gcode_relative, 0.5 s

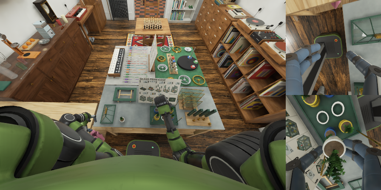R 455 -123 198, 0 1 -100, -94 34 0, 40, tips 0 -28 145, 12 29 146, -12 28 146. L 255 411 215, -14 -6 -99, 96 -26 -12, 55, tips 0 37 145, 12 -36 146, -12 -35 146. Base. Camera 99 4 986, 51 3 -86, 5 -100 0

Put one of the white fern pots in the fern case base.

T1 G91 G1 X12.4 Y-45.5 Z-77.2 A0.0 B0.2 C-6.0 S24.8
T2 G91 G1 X0.0 Y-0.4 Z0.1 A0.0 B0.0 C0.0 S55.3
